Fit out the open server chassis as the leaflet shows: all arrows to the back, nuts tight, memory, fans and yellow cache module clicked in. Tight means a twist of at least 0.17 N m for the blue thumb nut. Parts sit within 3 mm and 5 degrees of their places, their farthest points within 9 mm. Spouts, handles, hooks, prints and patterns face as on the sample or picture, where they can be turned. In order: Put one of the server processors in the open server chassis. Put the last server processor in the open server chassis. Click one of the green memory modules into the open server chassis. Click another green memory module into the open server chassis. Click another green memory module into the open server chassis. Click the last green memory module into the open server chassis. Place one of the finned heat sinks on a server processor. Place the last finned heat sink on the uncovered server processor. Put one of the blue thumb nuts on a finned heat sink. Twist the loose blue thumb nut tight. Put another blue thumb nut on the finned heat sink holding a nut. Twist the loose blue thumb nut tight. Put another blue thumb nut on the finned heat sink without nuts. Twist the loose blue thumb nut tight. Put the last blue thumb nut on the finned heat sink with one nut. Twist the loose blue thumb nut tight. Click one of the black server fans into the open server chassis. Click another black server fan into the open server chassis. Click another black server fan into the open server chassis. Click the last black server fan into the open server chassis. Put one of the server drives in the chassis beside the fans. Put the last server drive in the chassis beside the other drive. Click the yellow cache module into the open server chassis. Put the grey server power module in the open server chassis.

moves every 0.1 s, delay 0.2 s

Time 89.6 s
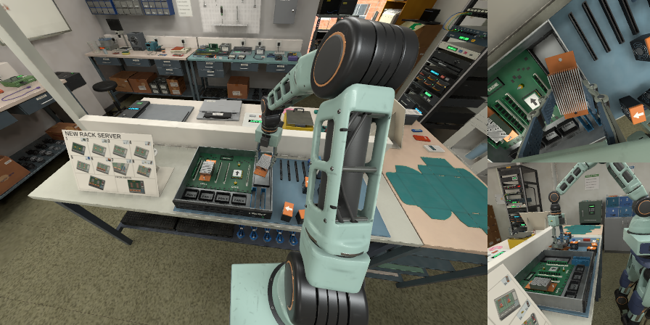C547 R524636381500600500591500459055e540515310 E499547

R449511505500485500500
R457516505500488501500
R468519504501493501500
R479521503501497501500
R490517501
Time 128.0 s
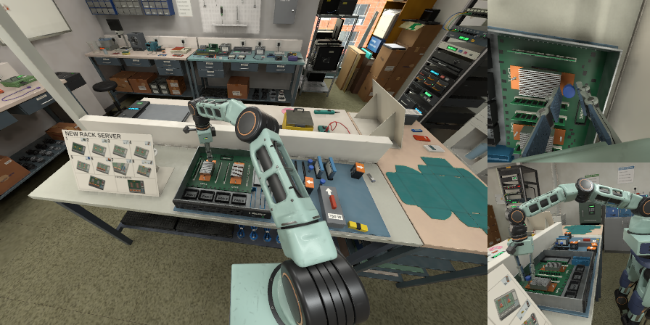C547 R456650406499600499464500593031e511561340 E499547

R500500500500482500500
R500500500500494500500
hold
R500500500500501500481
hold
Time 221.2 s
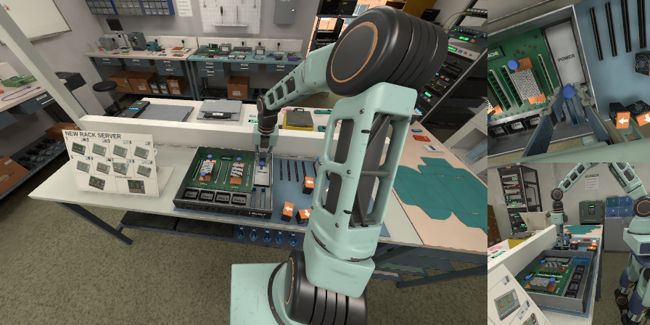C547 R521633375500600500599500488023e544513307 E499547

R463506492500481501500
R465508492500482500500
R466511493500484500500
R473516494500490500500
R480519496500495501500
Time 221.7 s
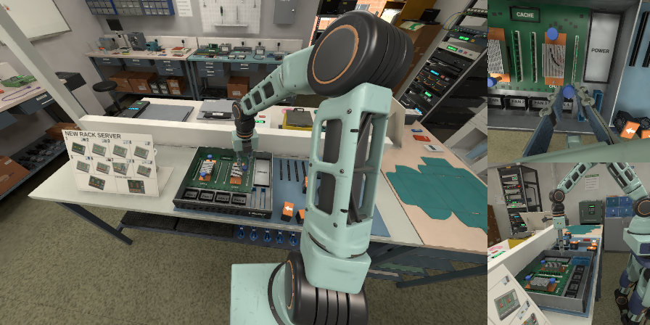C547 R501635371500600500597500524023e538514310 E499547

R489517498
R496511499
R500505499500500500500
R500501500
hold
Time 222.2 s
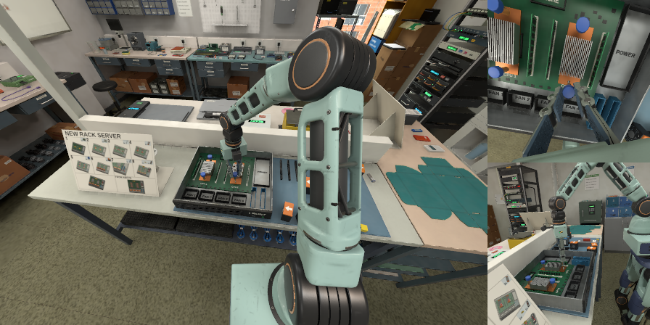C547 R492644369499600499594501534023e534518315 E499547

hold
R500504500
R500507500
R500510500
R500510500
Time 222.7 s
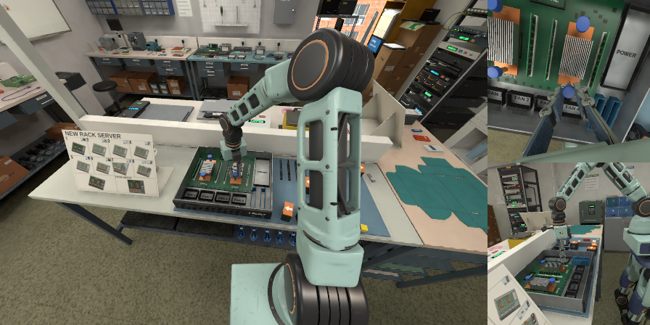C547 R492644369499600500594501534023e533519316 E499547

R500509500
R500507500
hold
R500501500
hold
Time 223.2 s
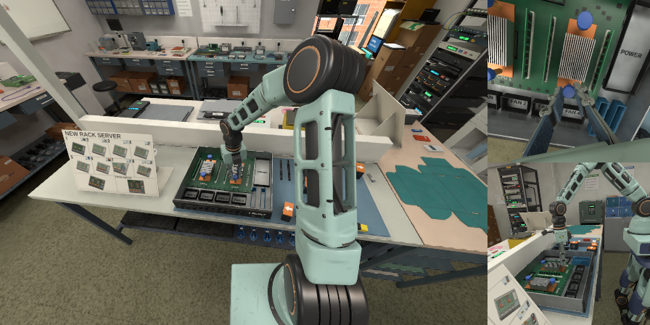C547 R492649369499600499594501534023e533521318 E499547

hold
R500500500500515500500
R501500500500531500500
R501500500500541500500e489497496
R501500500500548500500
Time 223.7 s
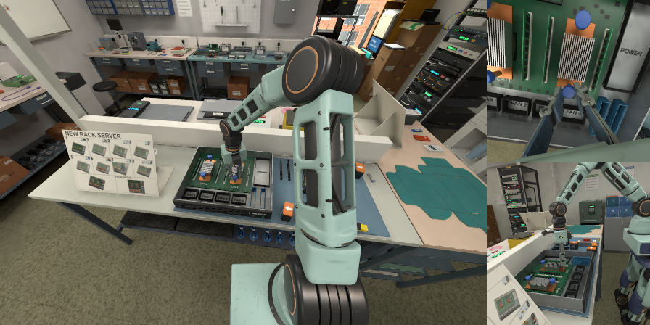C547 R492650369500600500597501525023e531521318 E499547

R501500500500551500500
R500500500500550500500
R500500499500550500500
R500500499500551500500e486498494
R500500499500552499500
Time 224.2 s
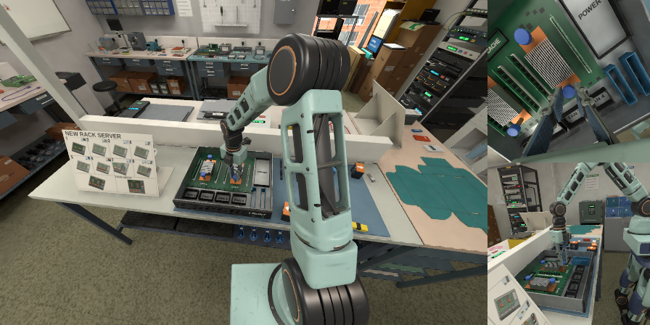C547 R492650369499600499581500442023e524519315 E499547

R500500499500551499500
R500500499500550500500
R500500499500551500500
R500500500500550499500e486500495
R500500500500549499500
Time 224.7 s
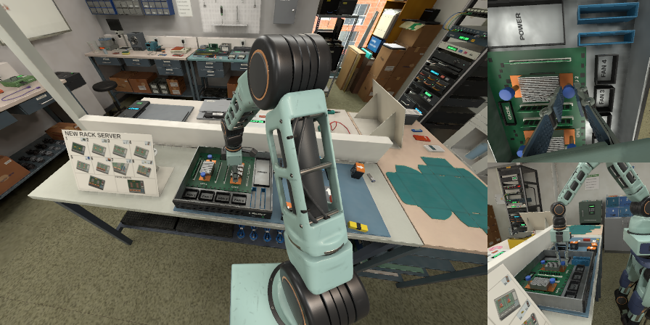C547 R492650369499600499499499400023e516518312 E499547

R500500500500543500500
R500500500500533499500
R500500500500518499500
hold
hold
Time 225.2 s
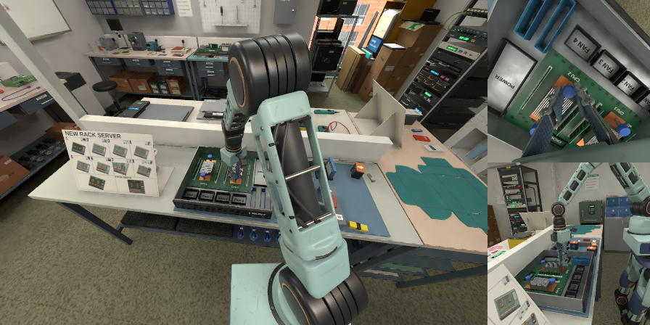C547 R492650369499600499426499433023e509518309 E499547

R500500500500484499510
R500500500500467499508
R500500500500455500500
R500500500500449500500
R500500500500446500500
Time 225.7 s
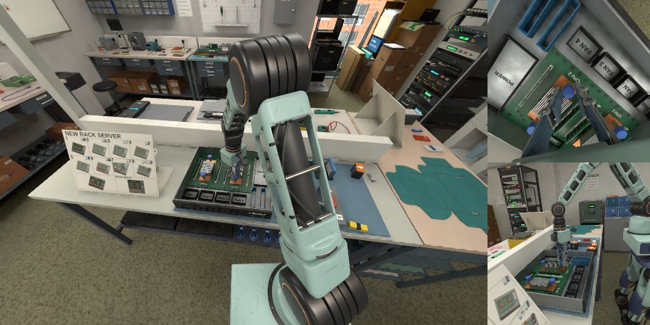C547 R492650369500600499440499420031e510518310 E499547

R500500500500445500500e519501508
R500500501500445500500
R501500501500446500500
R500500500499446500500
R500500500499446500500
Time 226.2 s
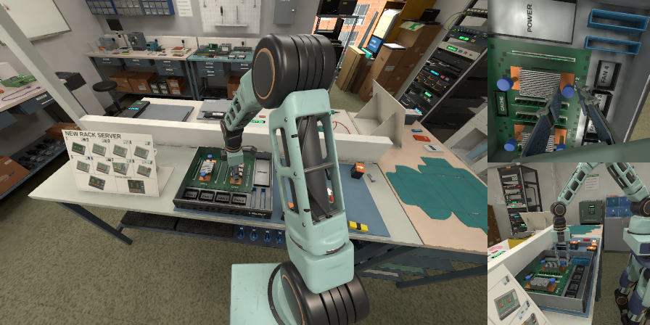C547 R492650369500600500535500406031e519518313 E499547

R500500500500446500500
R500500500500445500500e519504508
R500500500500445500500
R500500501499446500500
R499501499499446500500
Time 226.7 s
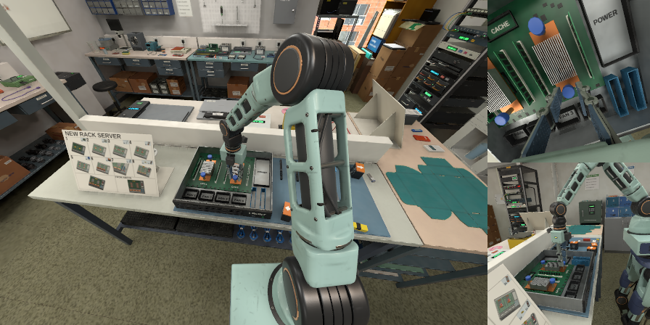C547 R492650369500600500598500481031e528520317 E499547

R499500500500446500500
R500500500500446500500
R501500500500445500500e520509508
R500501500499446500500
R500501500499445500500
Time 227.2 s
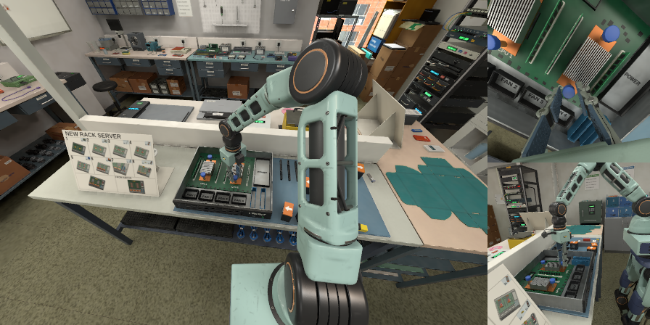C547 R491650369500600500567500574031e537523320 E499547

R500500500500446500500
R500500499500446500500
R500500499500445500500e519514508
R500500500499447500500
R500500500499455500500
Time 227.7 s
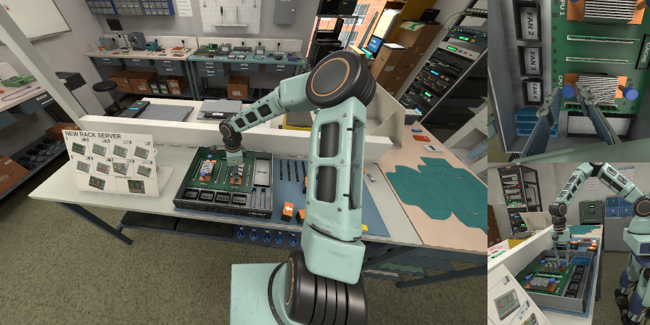C547 R491650369500600500471500596031e546528324 E499547

R500500501500466500500
R500500500500480500500
R500500500500493500500
hold
R500501500500500500481
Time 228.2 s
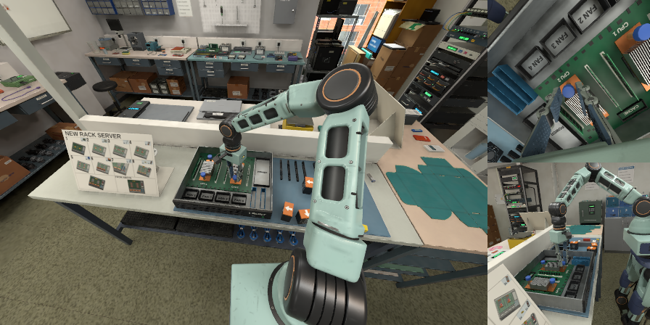C547 R492649369500600500415500552031e553534327 E499547

hold
hold
hold
hold
hold
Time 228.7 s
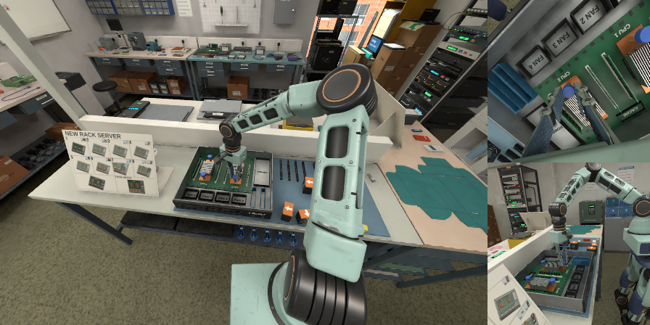C547 R492649369500600500414500551024e553534327 E499547

R500499500500503500500
R500500500500516500500
R500500500500530500500
R500500500500541500500
R500500500501549500500e488489494
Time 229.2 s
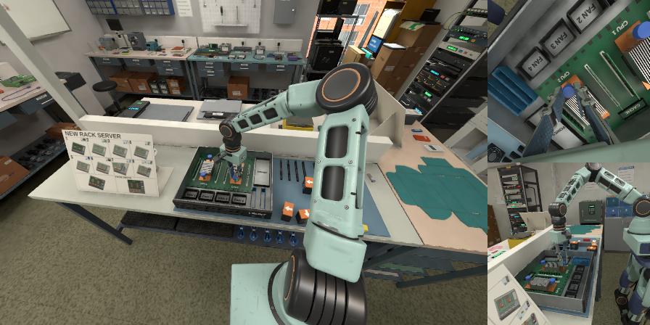C547 R492649369500600500420500560023e552533327 E499547

R500500500501552500500
R500500500501552500500
R500500500501552500500
R500500500501552500500
R500500500501552500500
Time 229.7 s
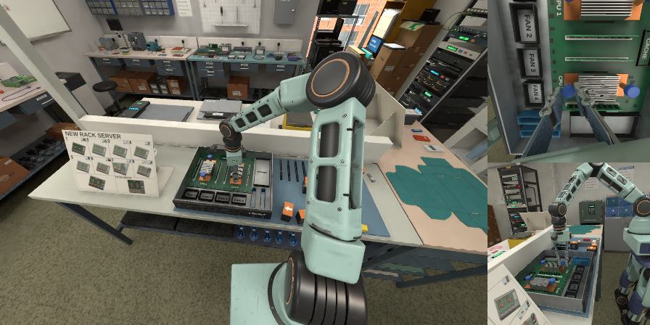C547 R492650369500600499496501600023e545528324 E499547

R500500500501552499500
R500499500501553499500
R500499500501552499500e484493493
R500500500501552499500
R500499500501552499500
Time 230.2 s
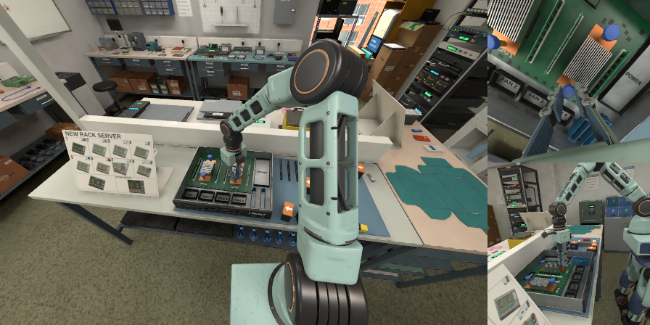C547 R492650369499600499581501559023e535522320 E499547

R500499500500551499500
R500499500500552499500
R500499500500553499500
R500499500500553499500
R500499500500552499500
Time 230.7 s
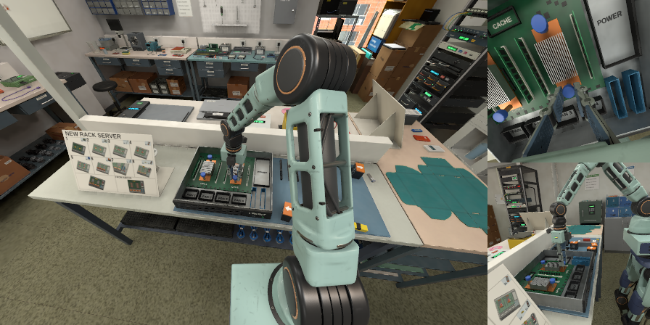C547 R492650369499600500594501466023e527520316 E499547

R500499500500552499500e485499495
R500499500500552499500
R500499500499553499500
R500499500499552499500
R500499500499551499500
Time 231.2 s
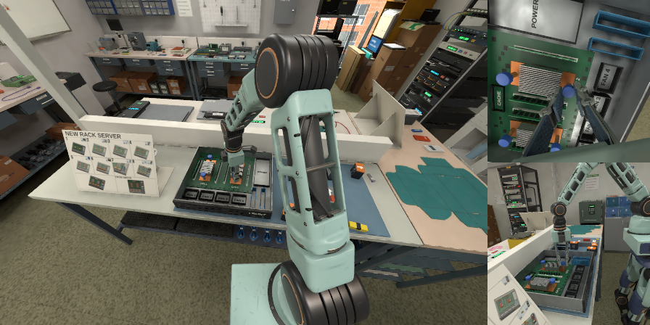C547 R492650369499600500524500403023e518518313 E499547

R500499500499552500500
R500499500499551500500
R500499500499543500500
R500499500499533500500
R500499500499519500500
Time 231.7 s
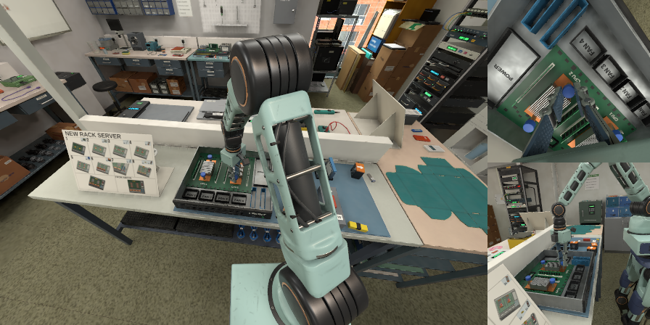C547 R492650369500600500433500426023e509518309 E499547

hold
hold
hold
R500499500499484500510
R500499500499468500508
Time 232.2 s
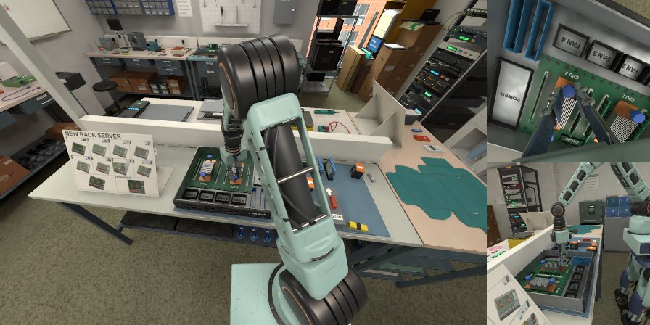C547 R492651369500600500413500451023e506519308 E499547

R500499500499458500500
R500500499499451500500
R501501500500449500500
R501501500500448500500
R500500500499448500500
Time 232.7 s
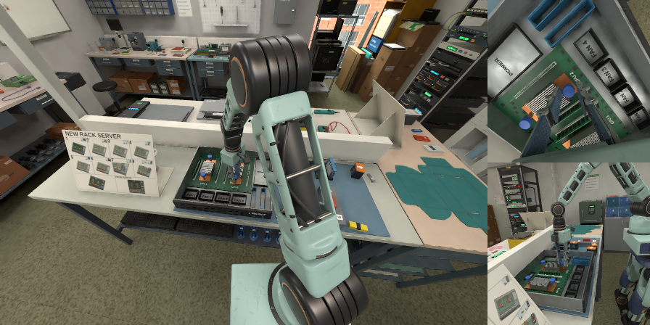C547 R492650369500600499456500410031e511518310 E499547

R500500500499448500500
R500500500500448500500
R500500499500448500500e519502507
R500500500499448500500
R501500500499448500500
